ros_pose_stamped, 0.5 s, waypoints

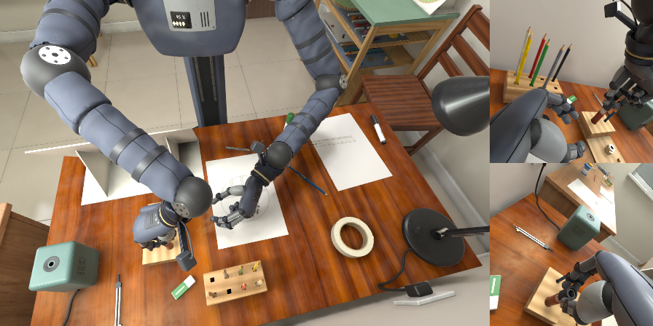R 620 -102 119, 0 0 -100, 7 -100 0, 12, tips 14 32 124, 24 58 125, 5 61 126, -10 43 56, -22 42 51. L 549 29 102, 5 -90 -43, -100 -5 0, 33, tips 15 -23 124, 24 -71 125, 6 -71 125, -10 -40 66, -21 -39 60. Base. Camera 764 70 708, -50 7 -86, 9 100 3
right_pose: {position: {x: 0.6198, y: -0.1018, z: 0.1190}, orientation: {x: 0.999, y: 0.037, z: 0.001, w: 0.002}}
right_gripper: {position: 0.0122}
right_thumb: {thumb_x: 0.0145, thumb_y: 0.0324, thumb_z: 0.1240}
right_index: {index_x: 0.0235, index_y: 0.0580, index_z: 0.1252}
right_middle: {middle_x: 0.0054, middle_y: 0.0611, middle_z: 0.1255}
right_ring: {ring_x: -0.0102, ring_y: 0.0431, ring_z: 0.0561}
right_little: {little_x: -0.0220, little_y: 0.0421, little_z: 0.0513}
left_pose: {position: {x: 0.5488, y: 0.0291, z: 0.1025}, orientation: {x: 0.612, y: -0.583, z: 0.388, w: 0.368}}
left_gripper: {position: 0.0330}
left_thumb: {thumb_x: 0.0149, thumb_y: -0.0228, thumb_z: 0.1244}
left_index: {index_x: 0.0239, index_y: -0.0708, index_z: 0.1252}
left_middle: {middle_x: 0.0063, middle_y: -0.0710, middle_z: 0.1250}
left_ring: {ring_x: -0.0098, ring_y: -0.0401, ring_z: 0.0659}
left_little: {little_x: -0.0210, little_y: -0.0393, little_z: 0.0596}
base: {forward: 0.0000, left: 0.0000, turn_left: 0.000}

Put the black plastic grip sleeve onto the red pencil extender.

right_pose: {position: {x: 0.6195, y: -0.1016, z: 0.1063}, orientation: {x: 0.999, y: 0.037, z: 0.001, w: 0.002}}
right_gripper: {position: 0.0001}
right_thumb: {thumb_x: 0.0154, thumb_y: 0.0475, thumb_z: 0.1191}
right_index: {index_x: 0.0227, index_y: 0.0512, index_z: 0.1223}
right_middle: {middle_x: 0.0058, middle_y: 0.0529, middle_z: 0.1221}
right_ring: {ring_x: -0.0103, ring_y: 0.0434, ring_z: 0.0560}
right_little: {little_x: -0.0213, little_y: 0.0412, little_z: 0.0520}
left_pose: {position: {x: 0.5486, y: 0.0291, z: 0.1026}, orientation: {x: 0.612, y: -0.583, z: 0.389, w: 0.367}}
left_gripper: {position: 0.0332}
left_thumb: {thumb_x: 0.0151, thumb_y: -0.0229, thumb_z: 0.1245}
left_index: {index_x: 0.0239, index_y: -0.0712, index_z: 0.1253}
left_middle: {middle_x: 0.0063, middle_y: -0.0702, middle_z: 0.1249}
left_ring: {ring_x: -0.0099, ring_y: -0.0405, ring_z: 0.0664}
left_little: {little_x: -0.0207, little_y: -0.0390, little_z: 0.0603}
